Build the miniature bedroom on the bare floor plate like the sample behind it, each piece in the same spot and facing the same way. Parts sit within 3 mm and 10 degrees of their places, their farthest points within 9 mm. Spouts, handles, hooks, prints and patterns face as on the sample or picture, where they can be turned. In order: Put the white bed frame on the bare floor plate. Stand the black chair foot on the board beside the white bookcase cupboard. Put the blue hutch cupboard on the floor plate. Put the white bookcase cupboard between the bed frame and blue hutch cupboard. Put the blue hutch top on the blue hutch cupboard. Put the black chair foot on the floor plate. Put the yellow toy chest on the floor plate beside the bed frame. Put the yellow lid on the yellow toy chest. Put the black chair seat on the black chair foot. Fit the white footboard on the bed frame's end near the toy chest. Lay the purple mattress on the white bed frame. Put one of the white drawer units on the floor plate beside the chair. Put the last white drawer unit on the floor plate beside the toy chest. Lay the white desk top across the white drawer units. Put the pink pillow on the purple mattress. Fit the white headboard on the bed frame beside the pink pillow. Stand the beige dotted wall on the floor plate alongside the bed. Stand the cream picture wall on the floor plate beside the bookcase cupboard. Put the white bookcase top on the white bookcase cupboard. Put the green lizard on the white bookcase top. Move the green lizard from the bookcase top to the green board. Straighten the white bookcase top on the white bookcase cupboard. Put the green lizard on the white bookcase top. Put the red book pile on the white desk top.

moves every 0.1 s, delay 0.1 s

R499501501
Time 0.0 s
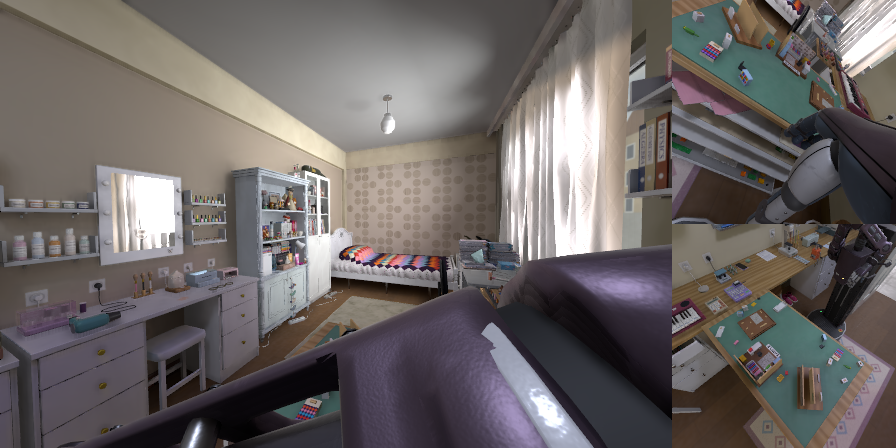C501 R488572288500600500562499579081t513490603i518589604m503590605r489590602l476588586e529504252 E538502

hold
R498502500498501502500
R497504498496503506500e519494492
R497506496494505510500e522493490
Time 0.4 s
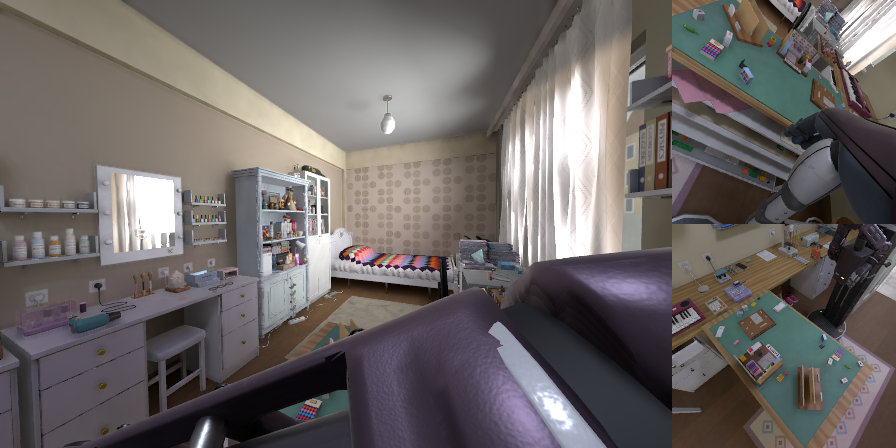C501 R488573288498600498562502578081t513490603i518589604m503590605r489590602l476588586e529504252 E538502

R496507492492508513500e525494490
R493507490489510517500e529495491
R491506489487513521500e532495490
R488504489486516525500e535496489
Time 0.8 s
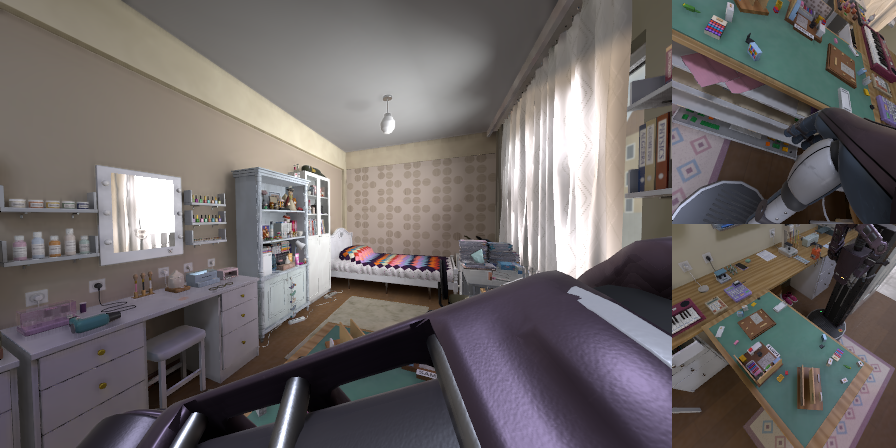C501 R485575283475596487569527568081t513490603i518589604m503590605r489590602l476588586e534504252 E538502

R485499490485520529500e539497488
R482492493483524533500e542498487
R482486499482529536500e544500486
R483479507481533538500e546502484
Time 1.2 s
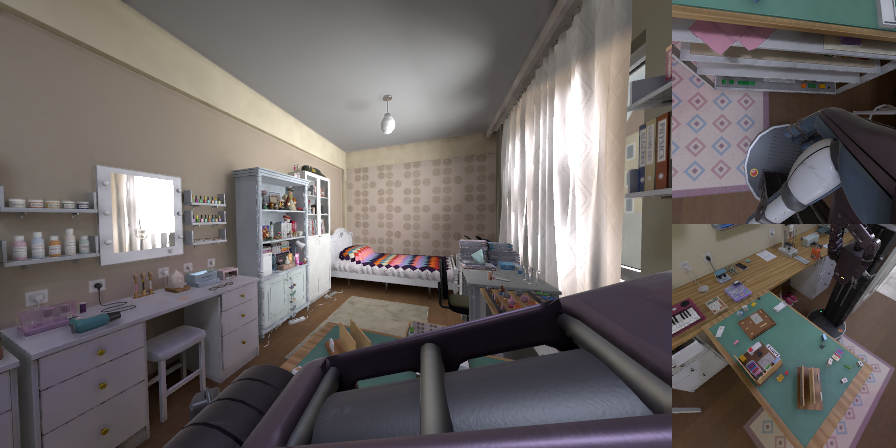C501 R478573279432571482563569535081t513490603i518589604m503590605r489590602l476588586e543504251 E538502

R487471517480538540500e548505483
R496465530479543542500e550507482
R509464542478547542500e551509480
R525467552477551541500e551512478
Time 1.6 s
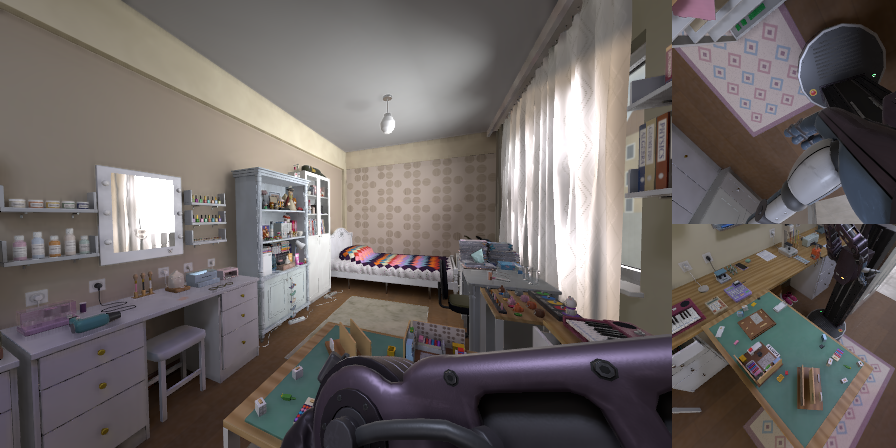C501 R473558289404518521514597483081t513490603i518589604m503590605r489590602l476588586e557506249 E538502

R544474559476555540500e551515476
R565486562473559539500e552518474
R583503557471560537500
R596523545468561534500e547522471
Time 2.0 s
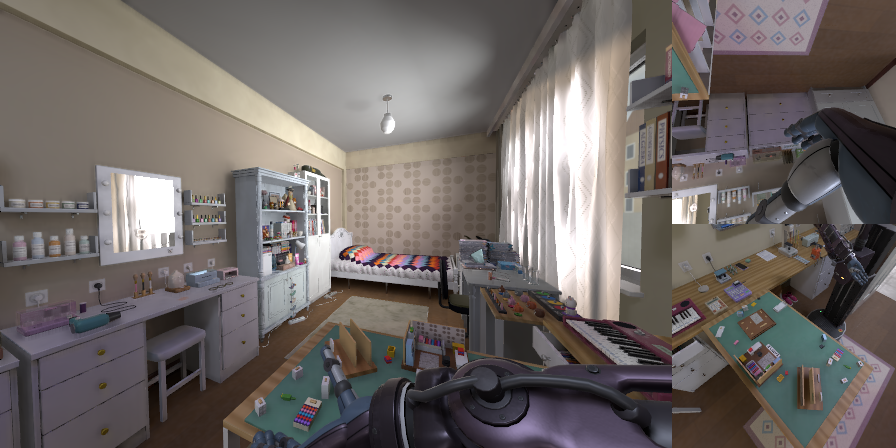C501 R502549319461495592429566474081t513490603i518589604m503590605r489590602l476588586e576514243 E538502

R605542527465562531500e544523468
R609555505464562528500e542524464
R614557485464564527500e541524456
R622540470471565526500e538523444
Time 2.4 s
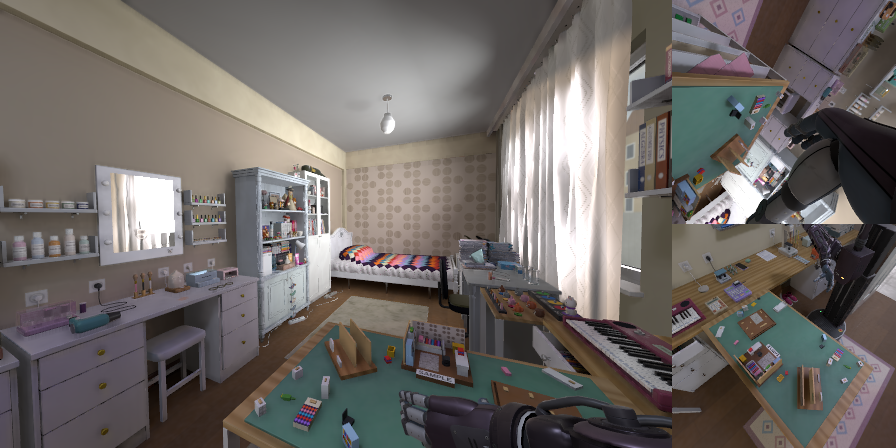C501 R546568324533538587407529522081t513490603i518589604m503590605r489590602l476588586e587521238 E538502

R625512461482561523500e533521431
R619489455492554521500
R608482447497548520500
R591486440499541521500
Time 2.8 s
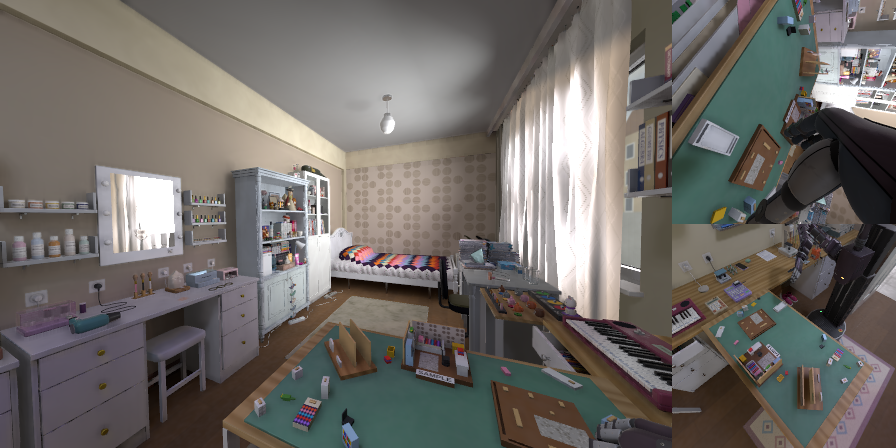C501 R599573305562573529447513583081t513490603i518589604m503590605r489590602l476588586e599529217 E538502

R574494437500536522500e509532436
R560501436501531522500e504532442
R546505439502526522500e501533449
R534509444502522521500
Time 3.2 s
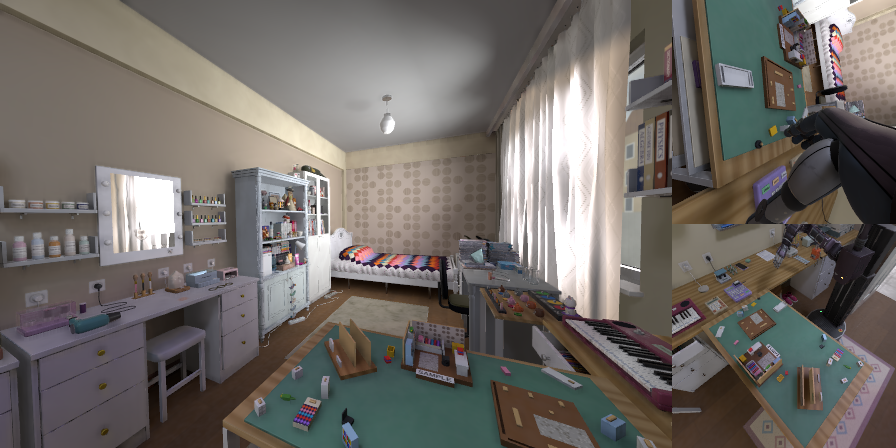C501 R631573274537593500495502600081t513490603i518589604m503590605r489590602l476588586e602541190 E538502

R524511451502518520500
R517510459503514518500
R511509467503511515500
R507509474503508512500
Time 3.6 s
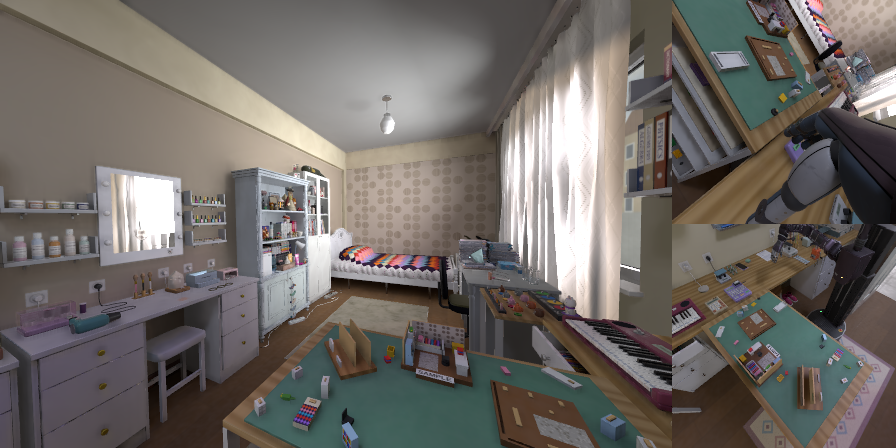C501 R638578257512599498515500599081t513490603i518589604m503590605r489590602l476588586e602550181 E538502

R504507481502506508500
R501504489501504505500
R499502496
hold
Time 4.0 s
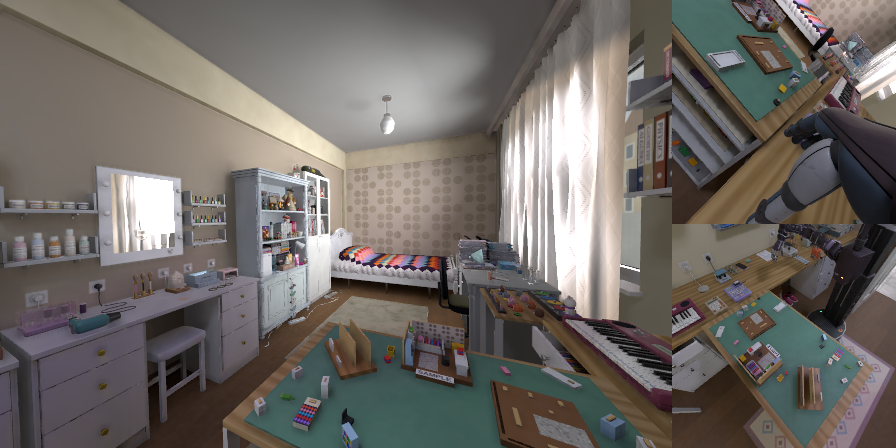C501 R640580249500600501523499597081t513490603i518589604m503590605r489590602l476588586e600556175 E538502

hold
hold
E494510
E478534
E456568
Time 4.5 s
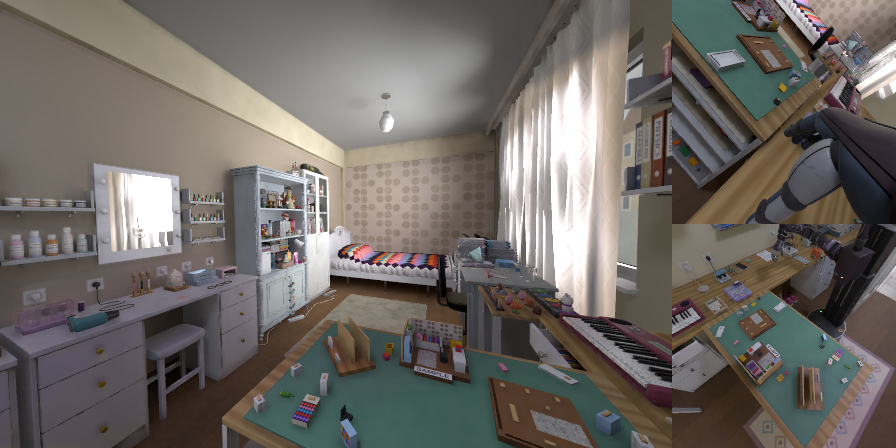C502 R640580251500600500522500598081t513490603i518589604m503590605r489590602l476588586e601555176 E538503

E436599
E423619
E422621
E431607
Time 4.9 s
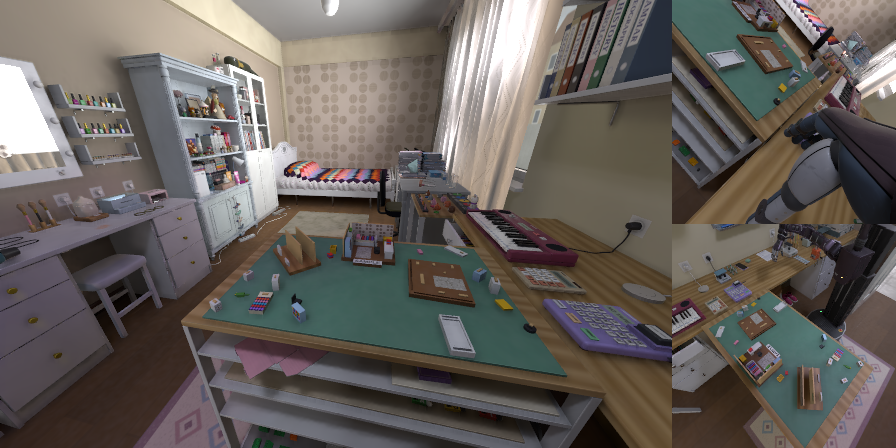C530 R626569292500600500491500600081t513490603i518589604m503590605r489590602l476588586e612544210 E520531

E451576
R498500500
hold
hold
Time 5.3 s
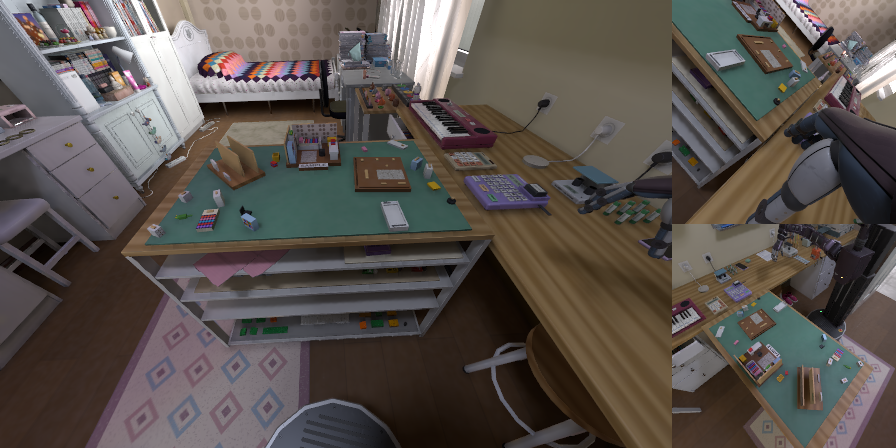C545 R614563315500600500475500597081t513490603i518589604m503590605r489590602l476588586e614539231 E510546

hold
hold
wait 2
B503499502
B512498507
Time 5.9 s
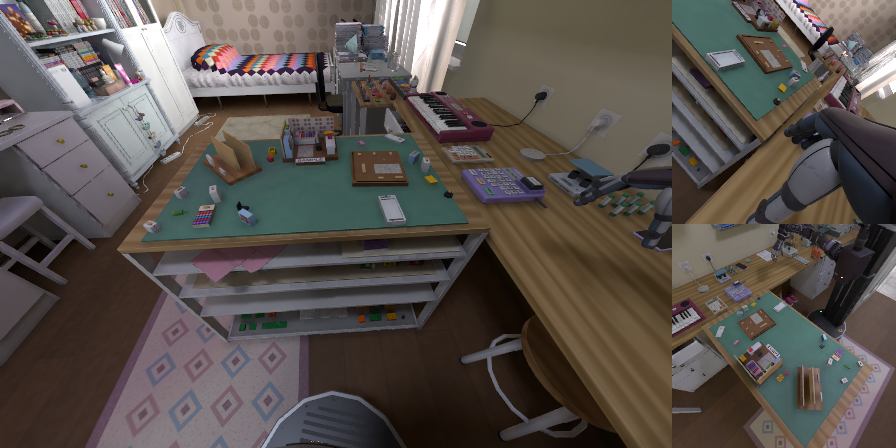C545 R614563315500600500475500597081t513490603i518589604m503590605r489590602l476588586e614539231 E510546

B525496514
B538495522
B549493528
B556492532
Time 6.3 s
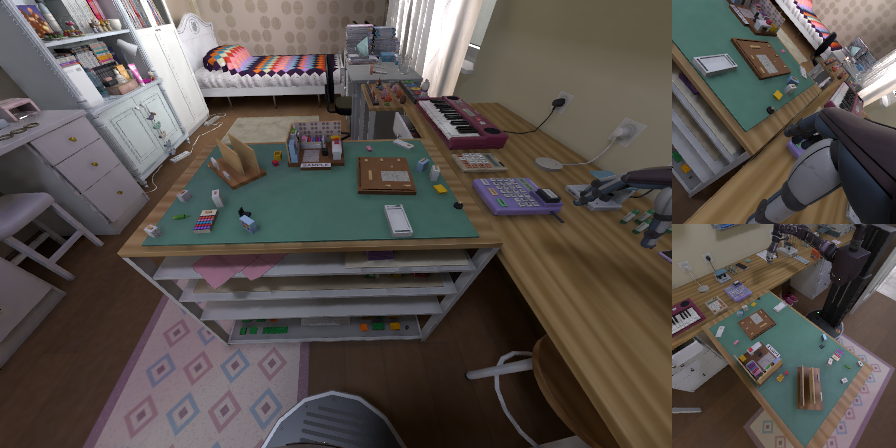C545 R614563316500600501475499597081t513490603i518589604m503590605r489590602l476588586e614539232 E510546

B560492535
B562492537
B560493536
B556494533
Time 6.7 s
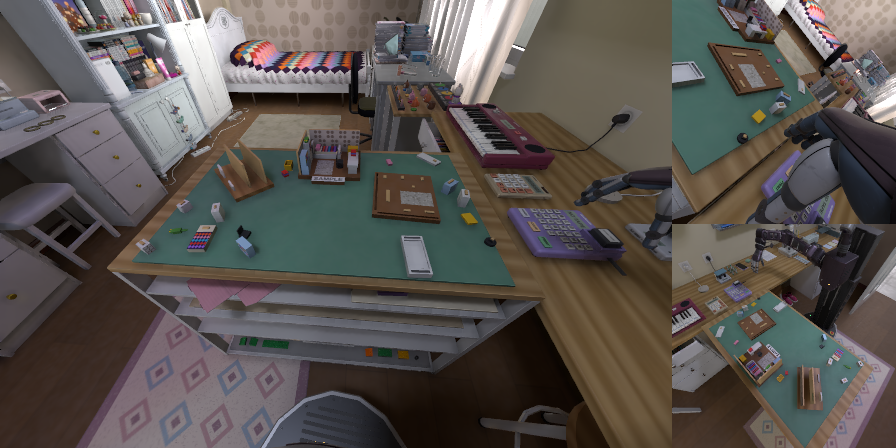C546 R615563314500600500475500597081t513490603i518589604m503590605r489590602l476588586e615539228 E510546

B548494529
B539495524
B527497516
B516499508
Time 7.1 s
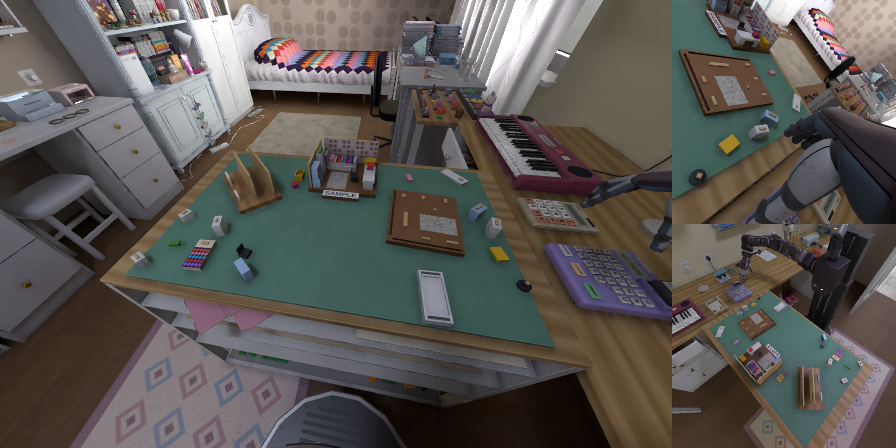C545 R616562313501600500475500597081t513490603i518589604m503590605r489590602l476588586e616540226 E510546

hold
hold
R499500499500500500500
hold
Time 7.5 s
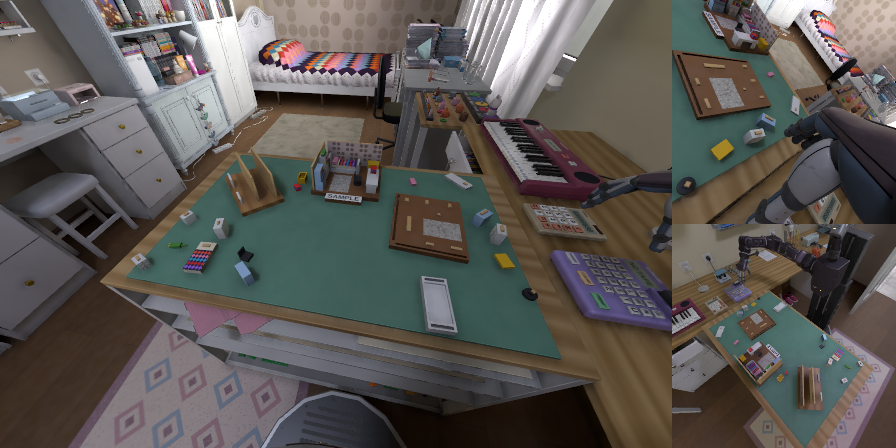C545 R617563314500600500475500597081t513490603i518589604m503590605r489590602l476588586e617539230 E510546

hold
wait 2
Rr500499500
Ri501500500m501500500r500483501l501493503
Ri502500500r501456489l503469505
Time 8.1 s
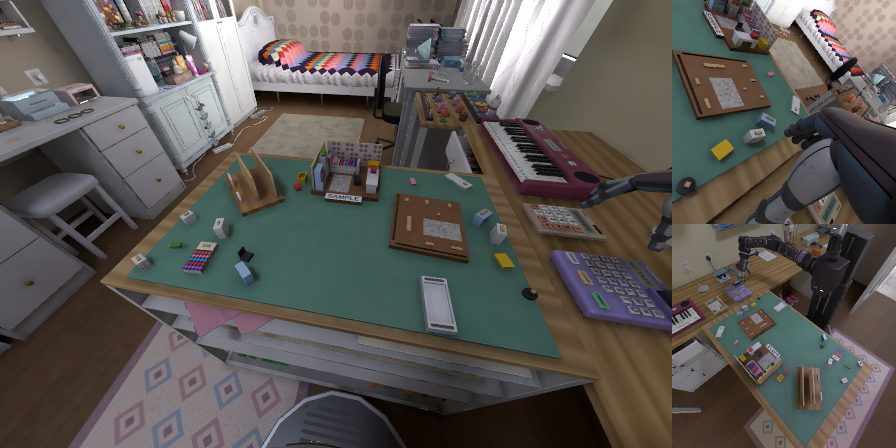C545 R617563315500600500475500597081t513490603i518589604m504590605r489586603l477586587e617539230 E510546

Rm502500500r502447464l506449489
Rr502463455l505454465
Rr501487465l504477460
Rl501496475
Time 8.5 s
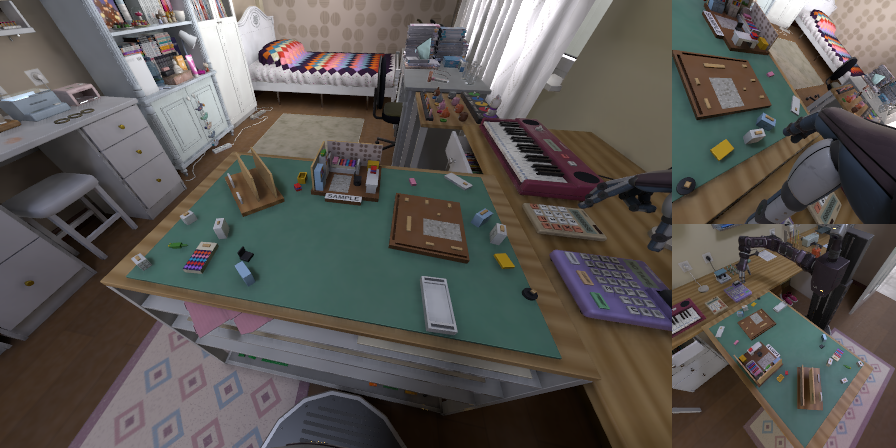C545 R617563315500600500475500597081t513490603i520589604m505590605r491533560l483532559e617539230 E510546

Rr500500496l500500493
R497501499500499500500t500505501i500493501m500495500r500500499l500500498
R490504497500496500500i500492501r500500499l500500498
R482508495500491500500i500493501m500495500
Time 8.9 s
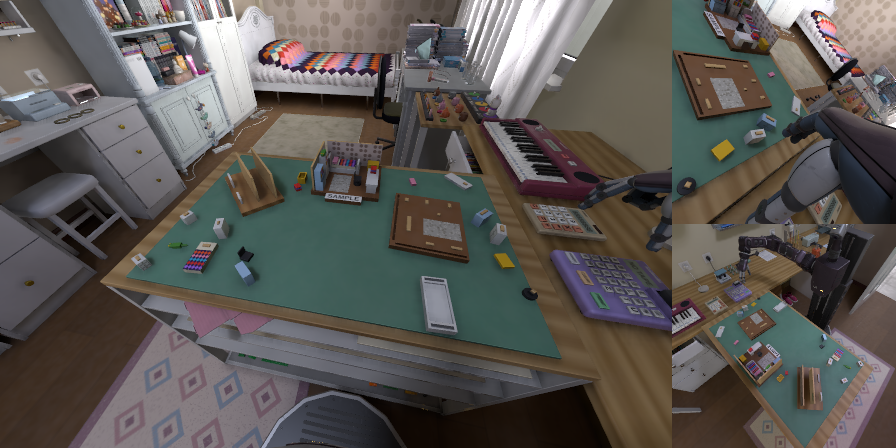C545 R616564314500600500472500596079t513493604i520583605m505586605r491534556l482533551e617539230 E510546

R474511494500487500500t500506500i500497500m500495500
R468514494500484500500m500495500
R466515493500483500500t500509501i500496500
R465516492500482500500t500502500i501500500m500499500
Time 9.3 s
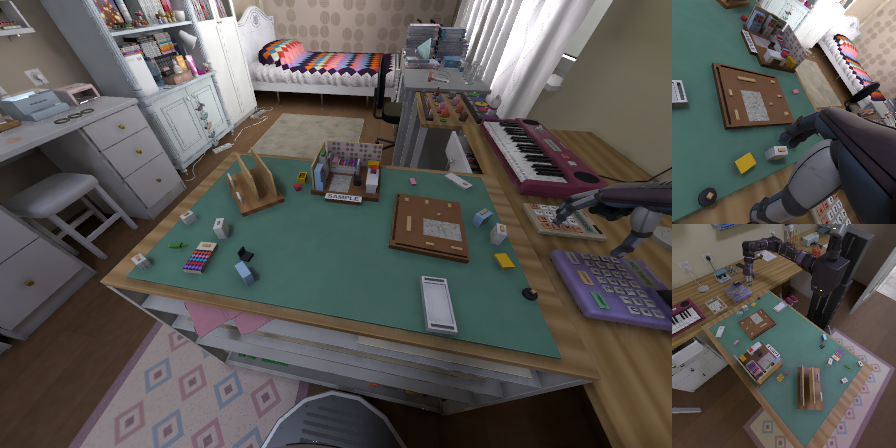C545 R605569312500600500455500589069t513499604i520580605m505581605r491534555l482533550e618541229 E510546

R464516492500482501500t500499500i500501500m500499500
R464516492500482501500
R465516493500482500500
R464516493500482500500
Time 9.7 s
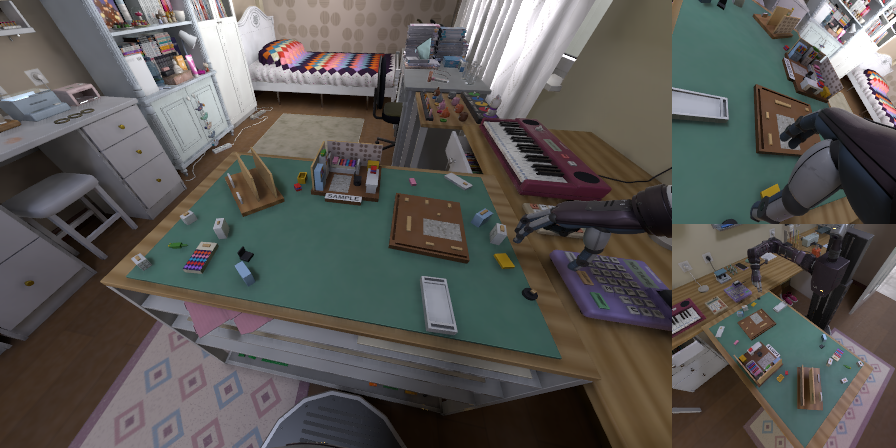C545 R591576309500600500433500574068t513499605i520580605m505580605r491534555l482533550e618543230 E510546

R464516492500482501500
R464516492500482501500
R465517492500482500500
R465517493500482500500
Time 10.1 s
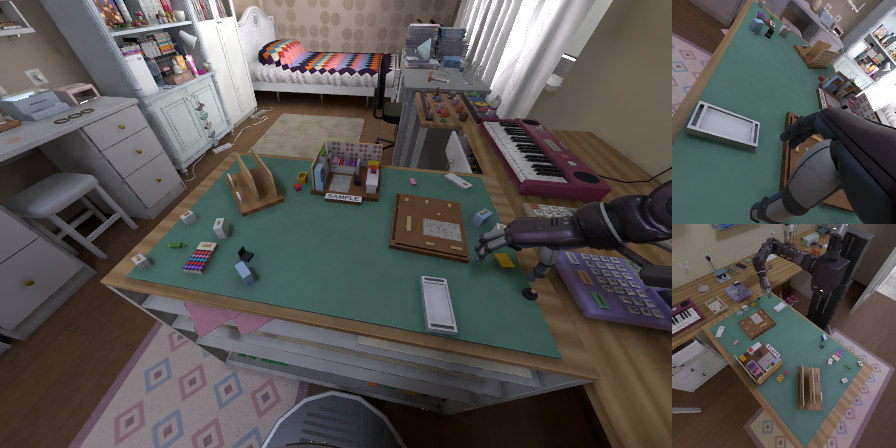C545 R576583307500600500415500553068t513499604i520580605m505580605r491534555l482533550e617542234 E510546

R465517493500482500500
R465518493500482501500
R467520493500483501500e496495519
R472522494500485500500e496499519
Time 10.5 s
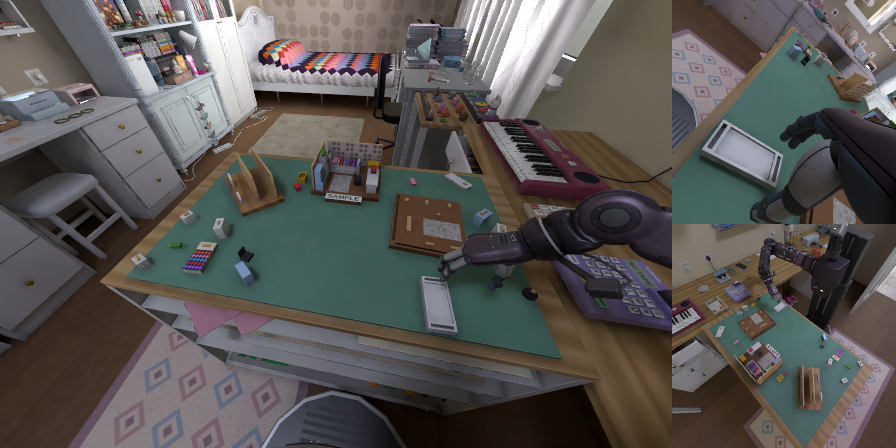C545 R561591304500600500404500528068t513499604i520580605m505580605r491534555l482533550e616540242 E510546

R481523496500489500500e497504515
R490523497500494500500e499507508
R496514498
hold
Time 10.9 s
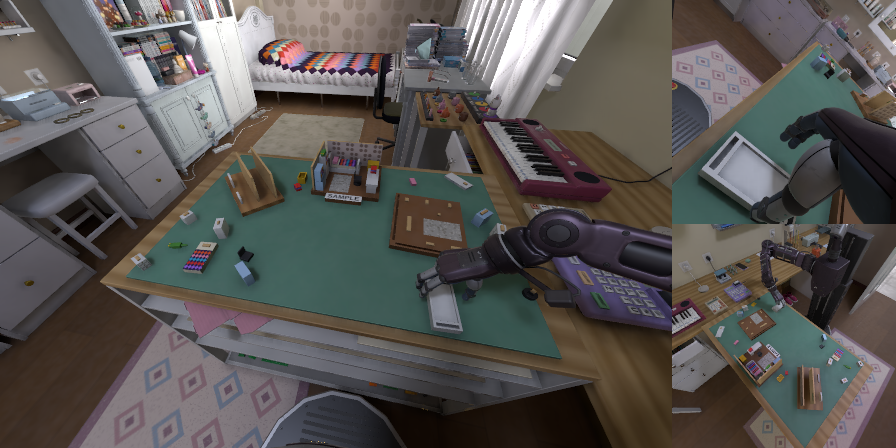C545 R554600303500600500401500515068t513499604i520580605m505580605r491534555l482533550e614539251 E510546

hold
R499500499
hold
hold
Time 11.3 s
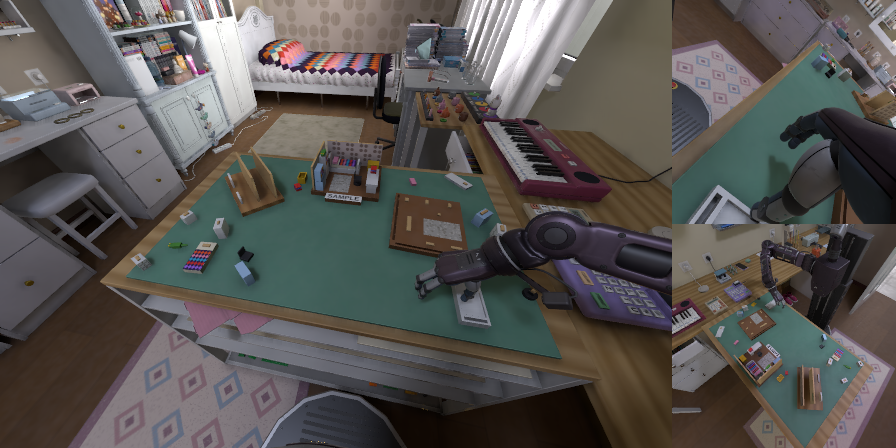C545 R554600303500600500401500515068t513499604i520580605m505580605r491534555l482533550e614540251 E510546

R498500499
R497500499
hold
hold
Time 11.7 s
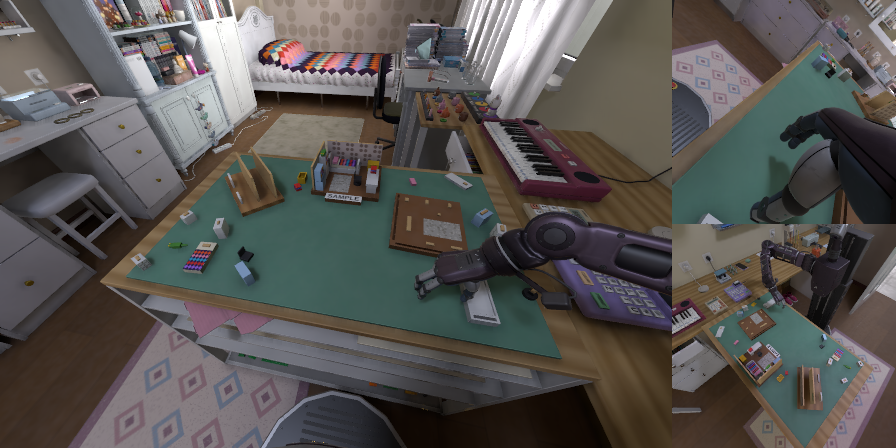C545 R554600303500600500401500515068t513499604i520580605m505580605r491534555l482533550e614540251 E510546

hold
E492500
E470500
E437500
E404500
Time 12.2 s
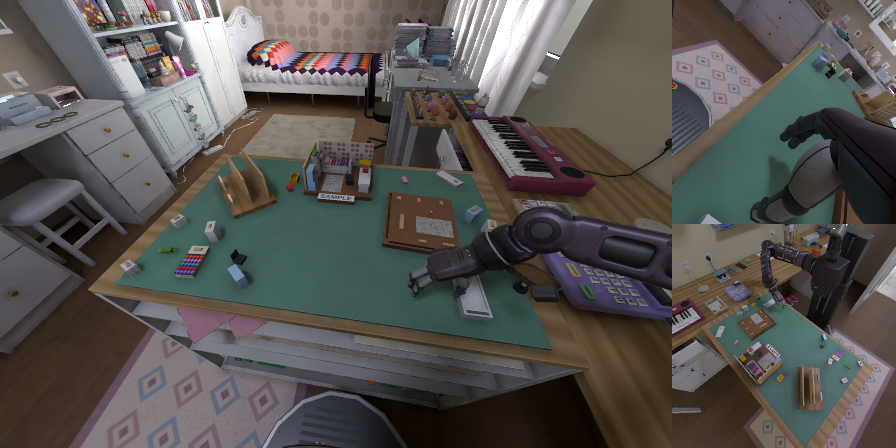C545 R549600306500600500400500508068t513499604i520580605m505580605r491534555l482533550e613540258 E506546

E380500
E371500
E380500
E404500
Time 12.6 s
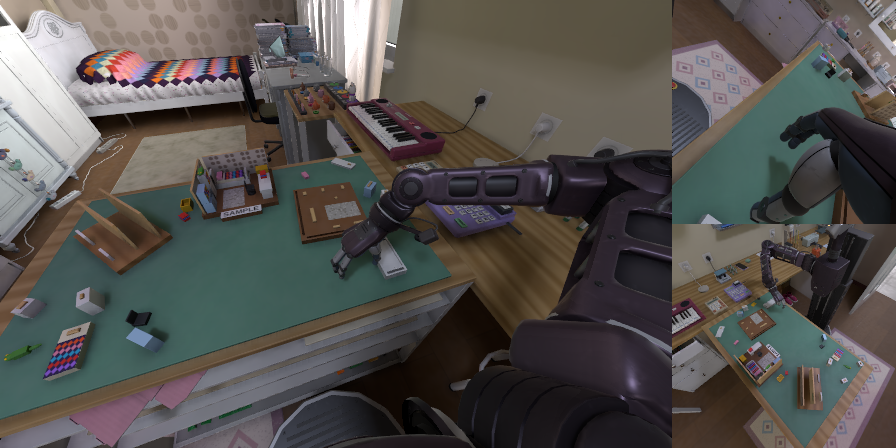C546 R508600319500600500408500460068t513499604i520580605m505580605r491534555l482533550e587540308 E478546

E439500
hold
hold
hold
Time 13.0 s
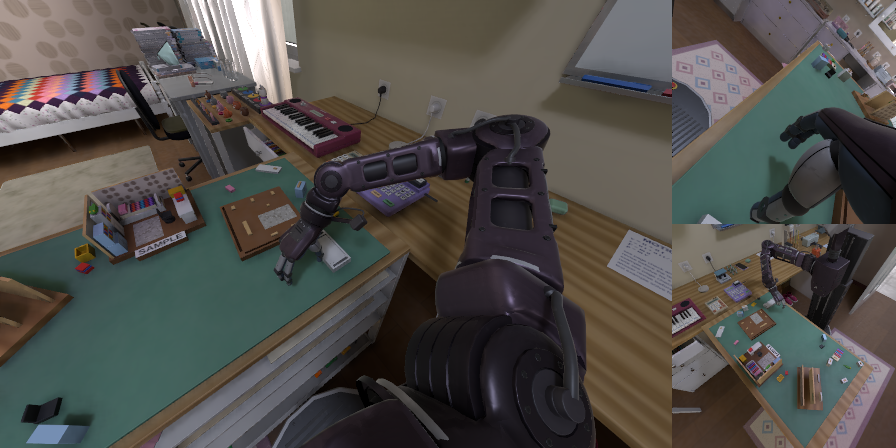C546 R485600318500600500422500437068t513499604i520580605m505580605r491534555l482533550e563540327 E462546

hold
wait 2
R505498507
R511495516
R515493523500501501500
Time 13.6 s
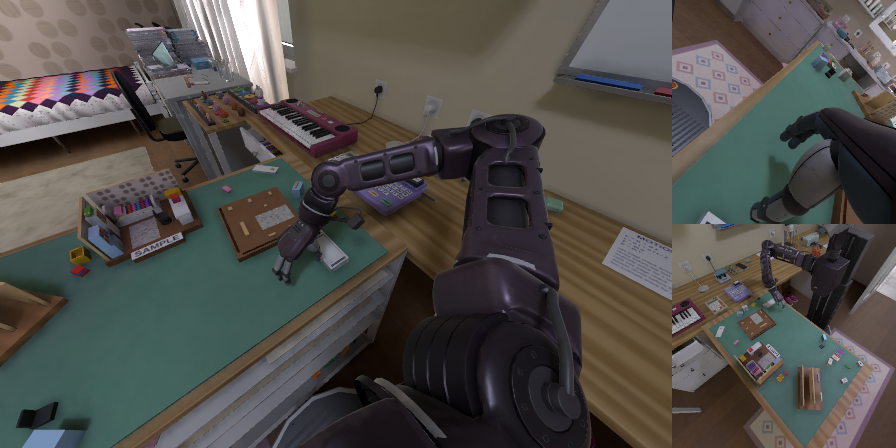C546 R485600319500600500423500436068t513499604i520580605m505580605r491534555l482533550e564540327 E462546

R517493527500502501500
R518495528500502500500
R517499526
R511507517
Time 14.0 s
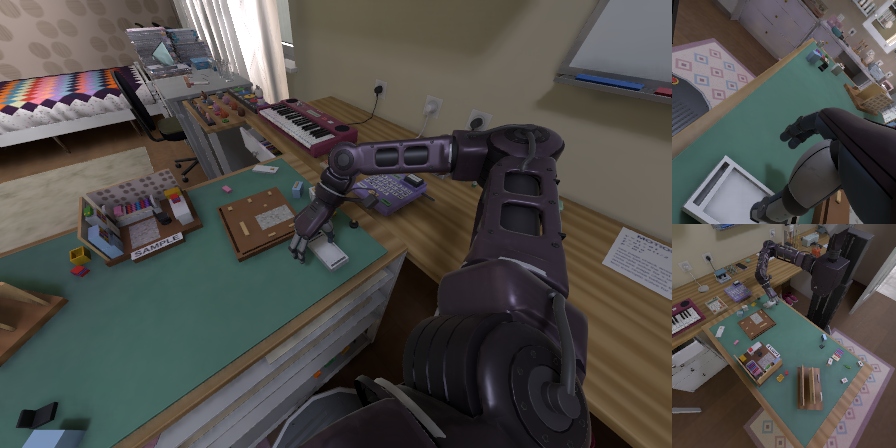C546 R492597330499600500421499438068t513499604i520580605m505580605r491534555l482533550e569542325 E462546

R505513507501501499500e500501500
R501510501
hold
R500500498500500500500
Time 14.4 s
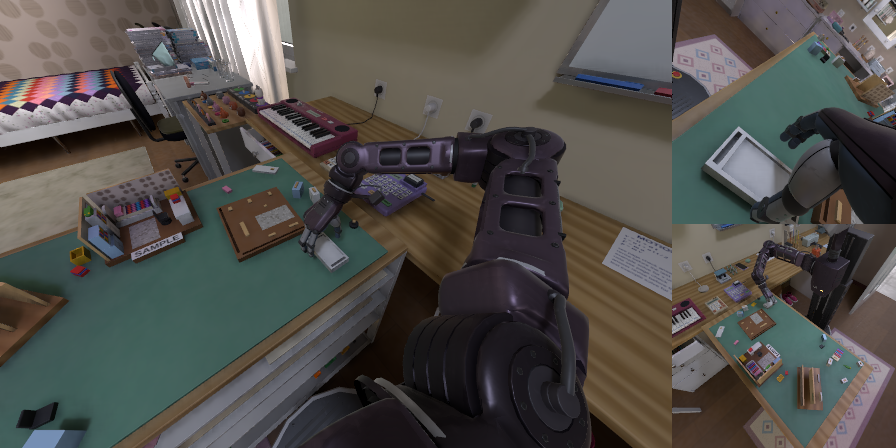C546 R495601335500600500421500439068t513499604i520580605m505580605r491534555l482533550e570543324 E462546

hold
R499501498
R500507499
R501513500
R501514500
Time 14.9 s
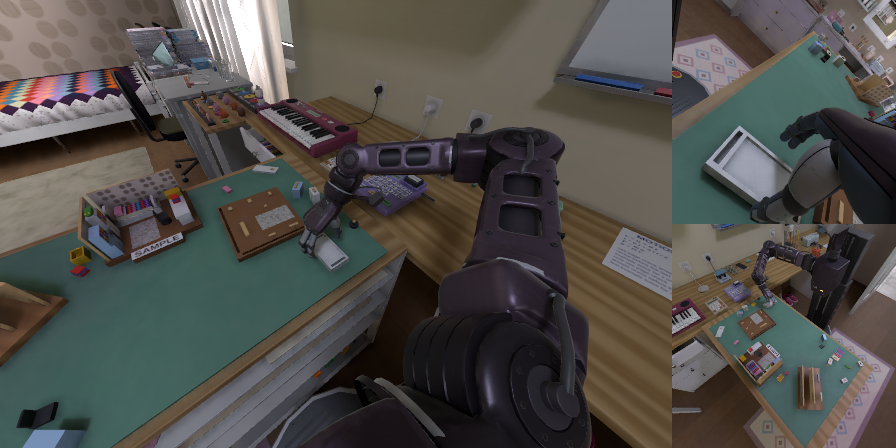C546 R495602335500600500421500439068t513499604i520580605m505580605r491534555l482533550e570543325 E462546

R501512499e502511500
R500507498e503509499
hold
hold
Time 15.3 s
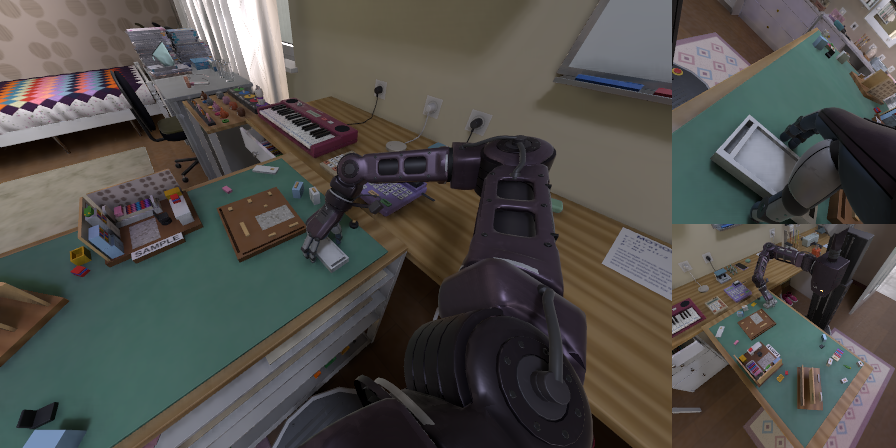C546 R496607336500600500421500439068t513499604i520580605m505580605r491534555l482533550e569546325 E462546

hold
Rt500505500i500495500m500495500
hold
Rt500505500m500495500
Rt500505500i500496500m500495500
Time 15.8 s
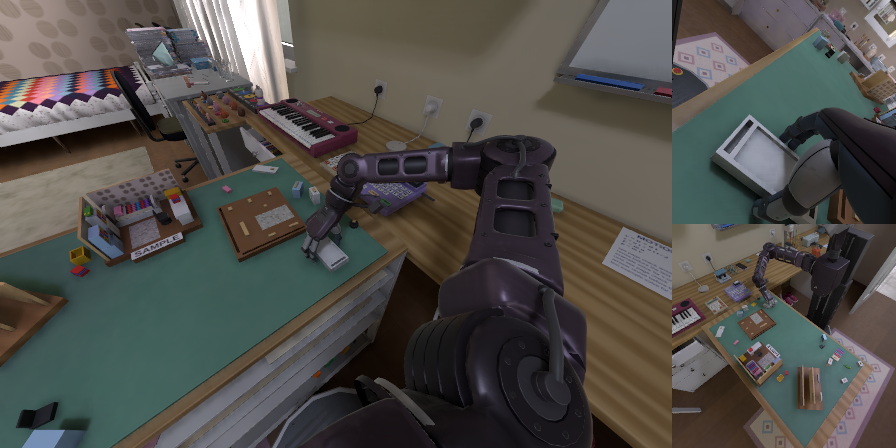C546 R496607336500600500421500439060t513503604i520576605m505576605r491534555l482533550e569546325 E462546

Rt500505500i500496500m500495500
Rt500505500i500496500m500495500
Rt500504500i500495500m500495500
Rt499500500i500495500m500499500
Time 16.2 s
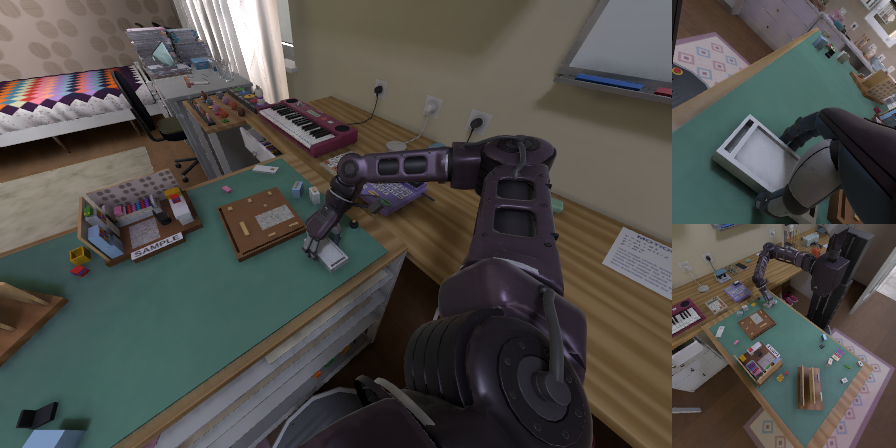C546 R496607336500600500421500439051t513507604i519571605m505570605r491534555l482533550e569546325 E462546

Rt500499500i500495500
Rt500504500i500499500m500498500
Rt501511499i500498499m500495499r500501498l500500498
Rt501517499i500496500m500493499r500500497l501500498
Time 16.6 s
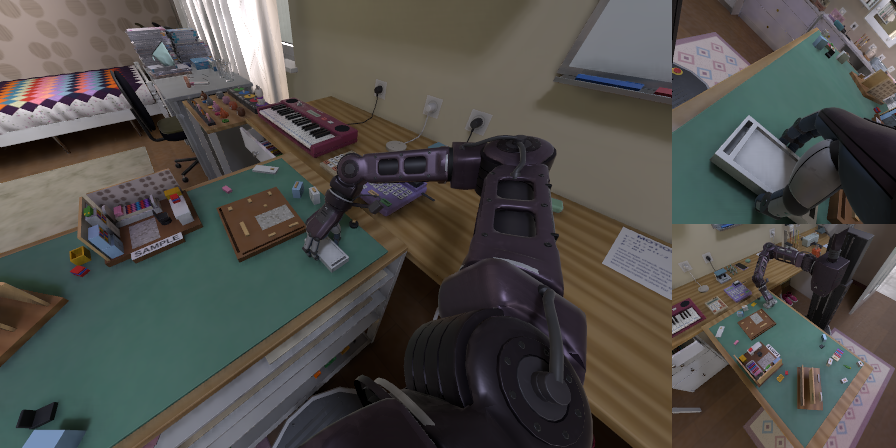C546 R496607336500600500421500439049t513507604i520569605m505569605r491534555l482533550e569546325 E462546

R500499498t501515499i500495500
R500492498t501515499i500493500m500492499r500500498l501501498
R500486499i499492499m500491498r500500498
R499489499r500500498l500500498
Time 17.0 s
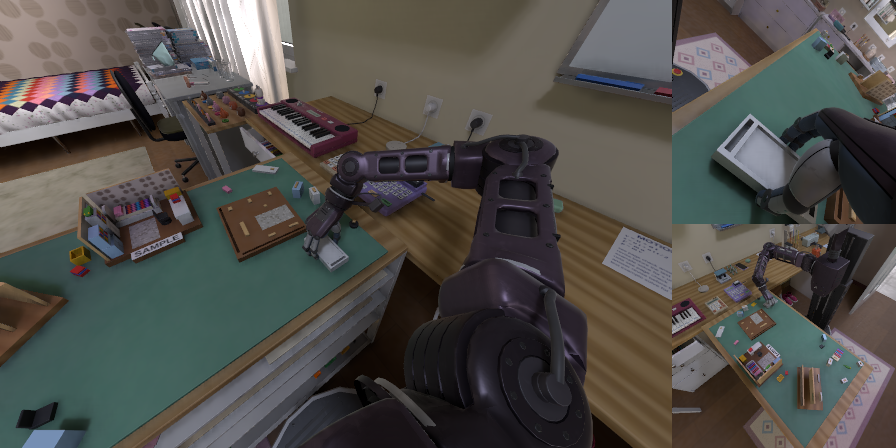C546 R496605336500600500421500439048t513509605i520570605m505569605r492534552l482533547e570546325 E462546

hold
Rm500492499r500500498l500500498
hold
R499499499
